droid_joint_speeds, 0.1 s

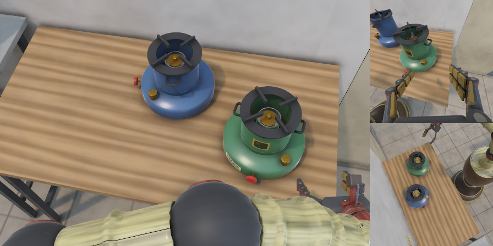R joints 60 17 48 74 -119 -56 -128, 507 -429 214, 66 31 -69, 42 -91 -1, 100. Torso joints 248. Camera 54 -287 1151, 45 22 -86, 37 -93 -5

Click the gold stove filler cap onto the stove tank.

done
